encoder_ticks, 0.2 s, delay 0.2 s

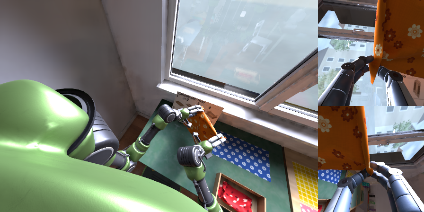R joints -53 -19 141 -53 -111 65, 392 -176 465, 80 -61 -4, 3 -2 100, 0, tips 0 -4 145, 12 4 147, -12 2 147. L joints -20 -7 132 19 -79 -21, 513 -38 465, 70 -71 -3, -2 2 -100, 0, tips 0 1 145, 12 -2 147, -12 -5 147. Torso joints 775. Base. Camera 96 32 1010, 50 25 -83, 45 -89 0
1447,1835,3658,1446,781,2782,0,0,-4,145,12,4,147,-12,2,147,1819,1965,3545,2262,1145,1812,0,0,1,145,12,-2,147,-12,-5,147,775,0,0,2048

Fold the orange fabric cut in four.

1446,1835,3658,1445,781,2783,1,0,25,125,12,-21,132,-12,-23,132,1819,1965,3545,2261,1146,1811,0,0,-27,125,12,22,132,-12,22,132,775,0,0,2048
